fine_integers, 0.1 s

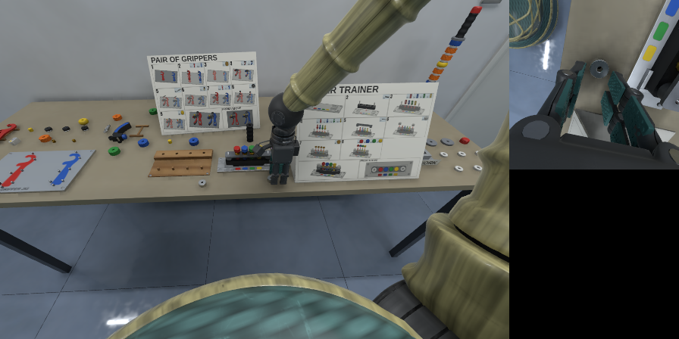R 528 -228 29, 0 0 -100, 97 -25 0, 34. Base. Head -17 46. Camera 127 -25 511, 66 -20 -72, -29 -96 0
52823,-22778,2910,24830,19225,19,3390,0,0,0,-2987,8011

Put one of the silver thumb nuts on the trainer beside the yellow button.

52842,-22680,2123,24815,19224,42,3391,-18,1,0,-2979,8011
